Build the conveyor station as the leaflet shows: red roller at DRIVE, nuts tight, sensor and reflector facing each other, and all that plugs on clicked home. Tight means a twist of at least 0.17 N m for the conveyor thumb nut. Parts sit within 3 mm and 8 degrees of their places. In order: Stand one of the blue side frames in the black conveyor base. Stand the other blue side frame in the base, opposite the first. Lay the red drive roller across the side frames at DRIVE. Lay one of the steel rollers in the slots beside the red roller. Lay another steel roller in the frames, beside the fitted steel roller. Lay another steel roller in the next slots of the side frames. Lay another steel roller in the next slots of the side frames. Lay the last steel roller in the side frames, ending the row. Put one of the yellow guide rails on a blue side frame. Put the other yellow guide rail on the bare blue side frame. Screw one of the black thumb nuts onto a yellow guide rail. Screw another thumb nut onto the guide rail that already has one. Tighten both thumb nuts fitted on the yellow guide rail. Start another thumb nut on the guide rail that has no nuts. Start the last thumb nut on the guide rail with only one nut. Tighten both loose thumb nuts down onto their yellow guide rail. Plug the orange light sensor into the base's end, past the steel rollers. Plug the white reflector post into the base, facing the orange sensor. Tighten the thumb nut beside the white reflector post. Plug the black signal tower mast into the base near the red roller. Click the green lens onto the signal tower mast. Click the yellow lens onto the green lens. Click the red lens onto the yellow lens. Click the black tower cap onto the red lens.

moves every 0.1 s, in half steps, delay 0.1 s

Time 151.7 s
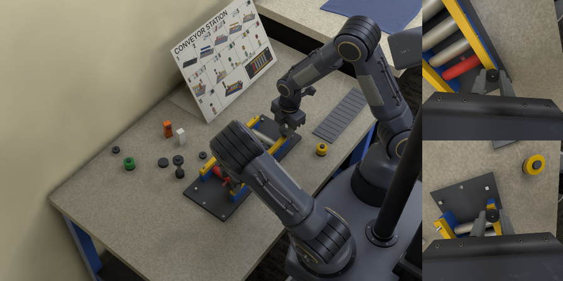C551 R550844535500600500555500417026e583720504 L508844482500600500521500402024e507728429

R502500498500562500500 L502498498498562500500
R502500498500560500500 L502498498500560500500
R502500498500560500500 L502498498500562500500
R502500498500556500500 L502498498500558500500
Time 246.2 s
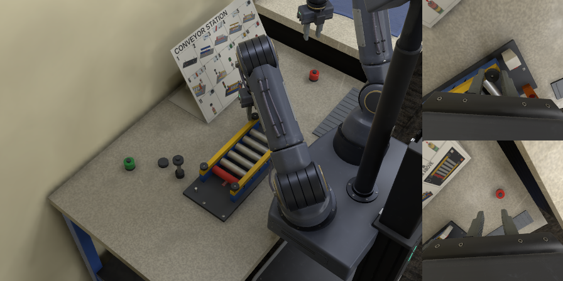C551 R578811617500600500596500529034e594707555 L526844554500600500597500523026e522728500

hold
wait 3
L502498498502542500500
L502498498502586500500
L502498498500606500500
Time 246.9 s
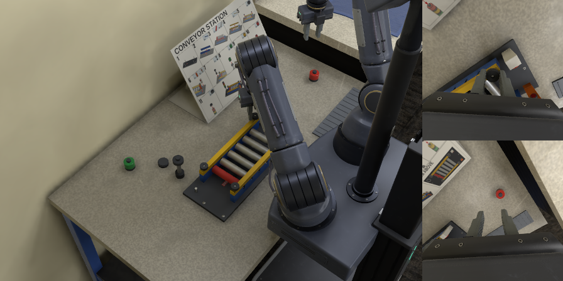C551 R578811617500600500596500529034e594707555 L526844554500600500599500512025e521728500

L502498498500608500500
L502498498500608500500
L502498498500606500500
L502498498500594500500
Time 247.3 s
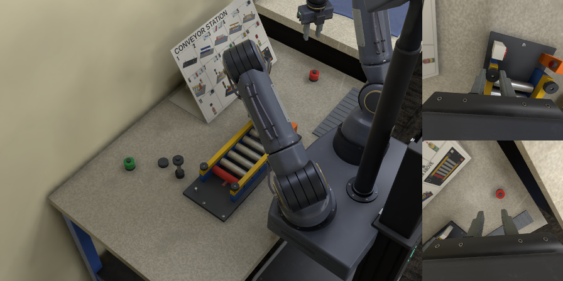C551 R578811618500600500596500529034e594707555 L526844554499600500581501441026e513731498

L502498498500574500500
L502498498500564500500
L500498496500560500500
L500500496500558500500
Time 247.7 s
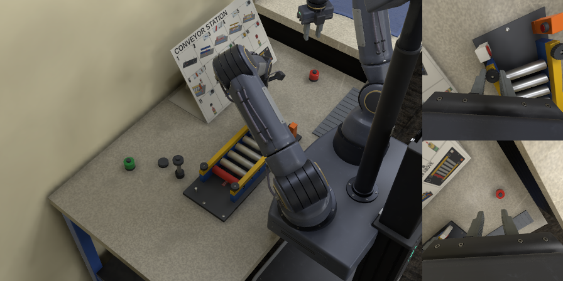C551 R578811617500600500596500529034e594707555 L527844554500600500534500406025e507734497

L500500498500558500500
L500500498500538500500
hold
hold
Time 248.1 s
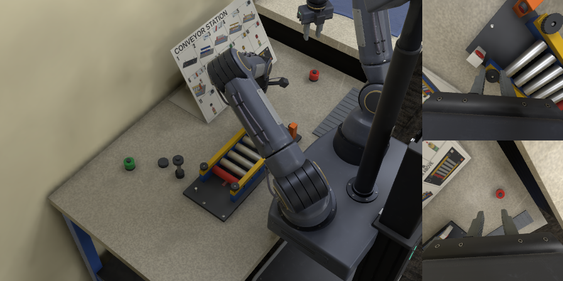C551 R578811617500600500596500529034e594707555 L526844554500600500500500400026e504736497

L500498498500502500510
L500498498500502500508
hold
hold
hold
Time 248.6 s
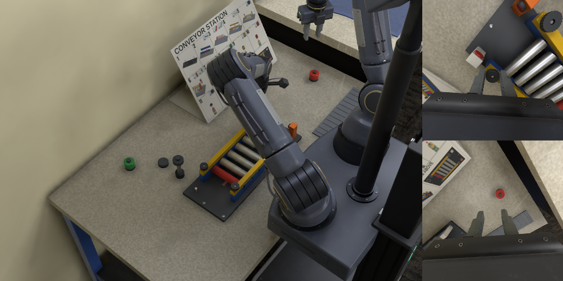C551 R578811617500600500596500529034e594707555 L526844554500600500498500400034e504736497

hold
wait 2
L498464494500496500500
L489432489500490500500
L459436467502466500500
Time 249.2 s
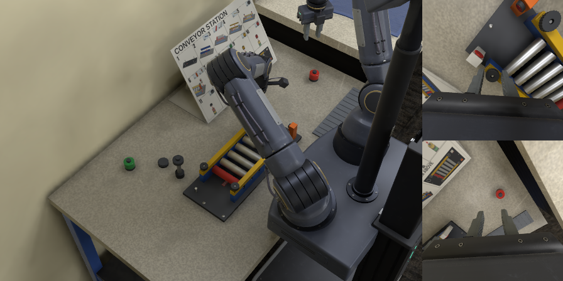C551 R578811618500600500596500529034e594707555 L526842554500600500499500400034e504735496

L429466444500440500520
L410486431500426500500
L410494431500424500500
L410498431500424500500
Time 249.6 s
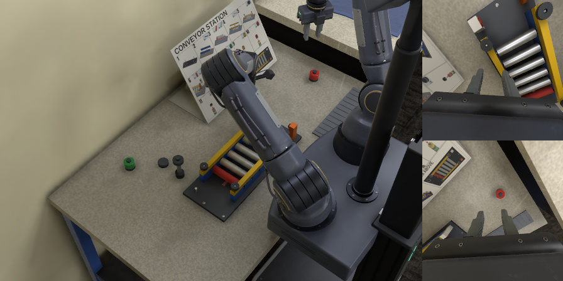C551 R578811617500600500596500529034e594707555 L513833544500600501535501407044e501726484

L410498431500424500500
L406498430500422500500
L406498428500422500500
L410498431500426500500
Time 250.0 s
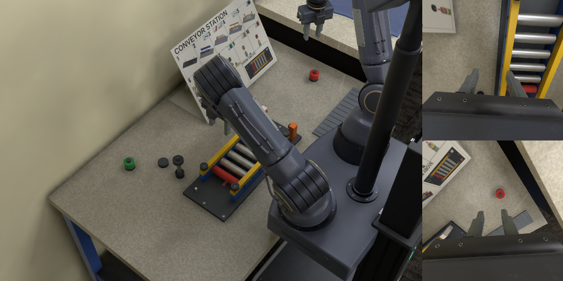C551 R578811617500600500596500529034e594707555 L494833530500600501580501440054e497721472

L410498429500424500500
L412496433500426500500
L414498435500430500500
L429504446500442500500
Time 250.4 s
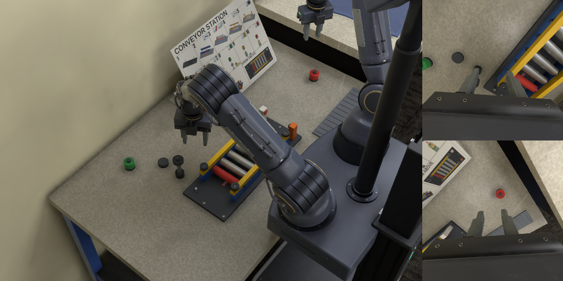C551 R578811617500600500596500529034e594707555 L475832516500600501600500492054e494719463

L450508460500458500500
L474506478498476500500
L491500493
hold
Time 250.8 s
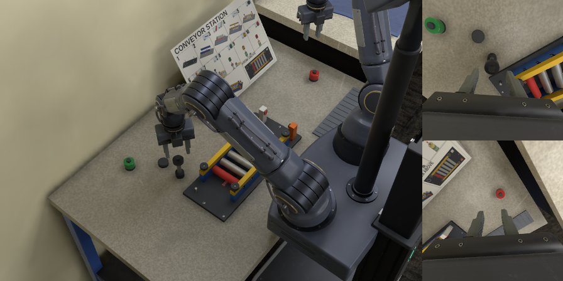C551 R577811617500600500596500529034e594707555 L463834507500600500597500525054e492719460

hold
L502532498
L502560498
L502560498
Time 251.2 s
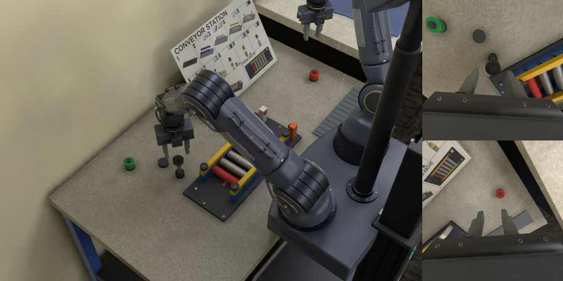C551 R578811617500600500596500529034e594707555 L463836508500600500597500525054e491721461

L500536500
L502514500
hold
hold
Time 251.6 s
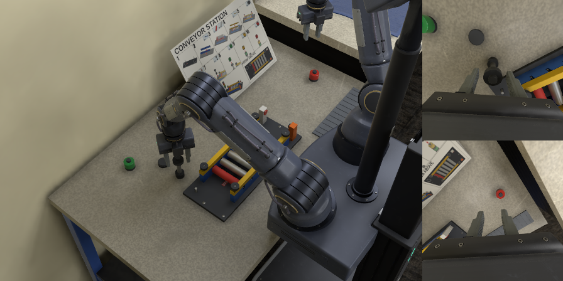C551 R577811617500600500596500529034e594707555 L463845508500600500597500525054e488725465

L502498498502502500460
L502498498502502500460
L500500498500500500460
hold
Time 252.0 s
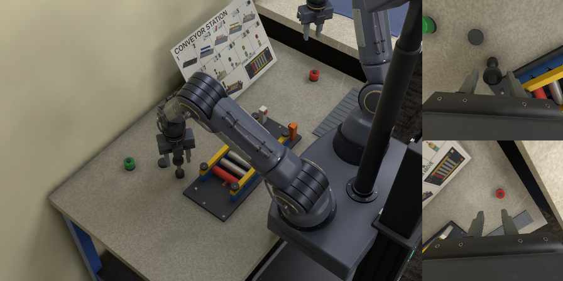C551 R578811617500600500596500529034e594707555 L463845507500600501597500524054e488725464

L502498500500500500460
L502498498500500500490
L502498498500500500490
L500498498500500500490
hold
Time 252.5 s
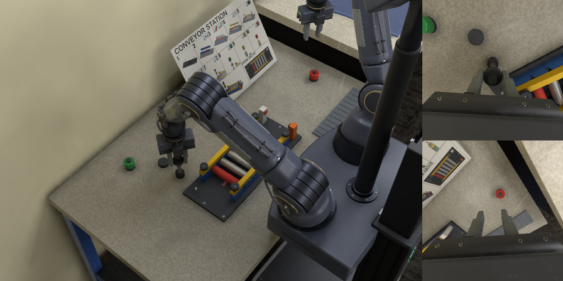C551 R578811617500600500596500529034e594707555 L463845508500600500597500524035e488725464

hold
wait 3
L509478489
L518458476
L533450459e524458454
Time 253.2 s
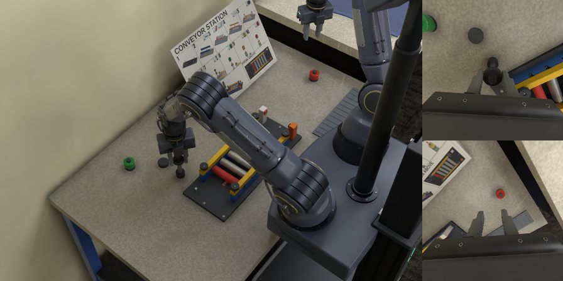C551 R577811617500600500596500529034e594707555 L464842506500600500597500524035e489724463

L543458444
L545464438
L543470442
L536480455
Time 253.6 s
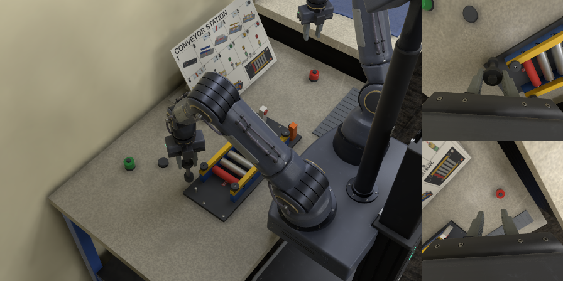C551 R578811617500600500596500529034e594707555 L472833495500600500597500524035e495715453

L527490466
L514496481
L505498492
hold
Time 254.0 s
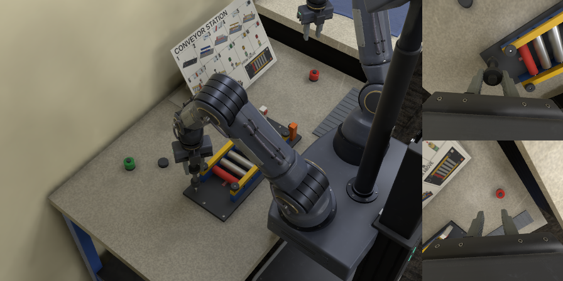C551 R578811617500600500596500529034e594707555 L477832489500600500597500524035e499711447

hold
L502518500
L502534498
L500532498
L500520498
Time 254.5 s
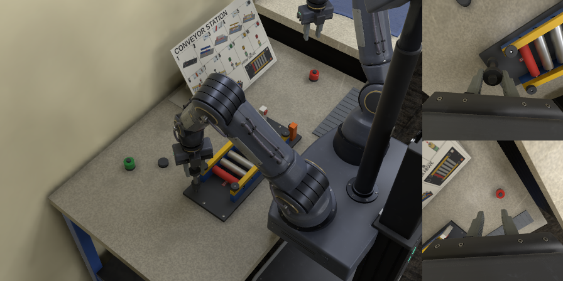C551 R578811617500600500596500529034e594707555 L477835489500600500597500524035e497712450

L502520498
L502522498
L502514498
hold
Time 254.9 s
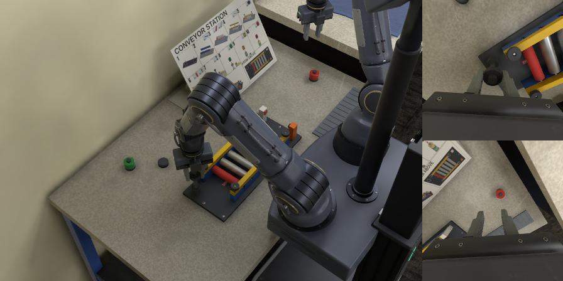C551 R577811617500600500596500529034e594707555 L477840489500600500597500524035e495715453

hold
hold
L502506500
L502514500
L502518498
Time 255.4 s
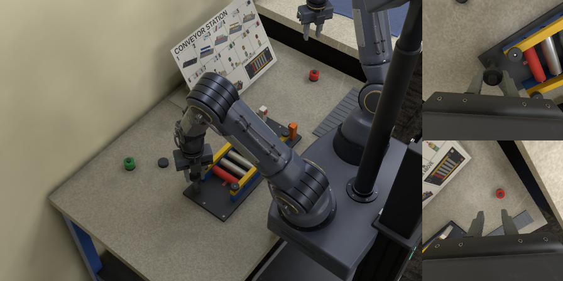C551 R578811617500600500596500529034e594707555 L477842489500600500597500524035e495715453

L502522498
hold
L502522498
hold
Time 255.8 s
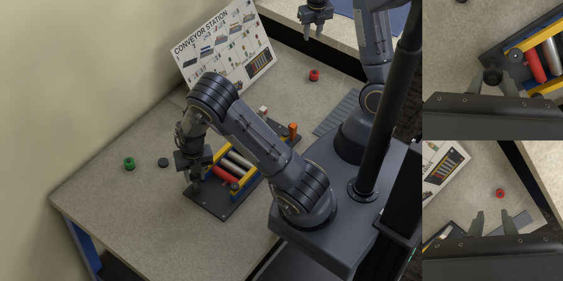C551 R578811617500600500596500529034e594707555 L477842489500600500597500524035e494716454

hold
L502514498
L502508498
L502500498
L502494498
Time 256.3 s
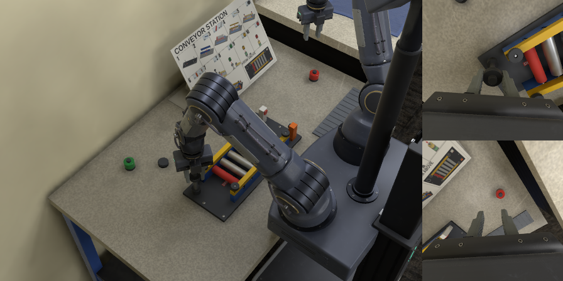C551 R577811617500600500596500529034e594707555 L477842489500600500597500524035e494716454

L502492498
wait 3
L502496498
L502498498500500500513
hold
